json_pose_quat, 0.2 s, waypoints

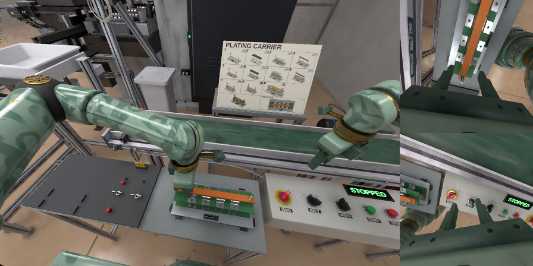R 446 -302 994, 0 0 -100, 54 -84 0, 41. L 341 79 938, 0 -1 -100, -100 -7 0, 56. Base. Head 9 46. Camera 146 12 1374, 69 11 -72, 16 -99 0
{"right": {"position": [0.446, -0.302, 0.994], "rotation": [0.002, -0.960, -0.280, 0.001], "gripper": 0.041}, "left": {"position": [0.341, 0.079, 0.938], "rotation": [0.002, 0.731, -0.682, 0.002], "gripper": 0.056}, "base": [0.000, 0.000, 0.000], "head": [0.162, 0.801]}

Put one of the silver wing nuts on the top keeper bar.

{"left": {"position": [0.338, 0.101, 0.955], "rotation": [0.002, 0.785, -0.619, 0.002]}}
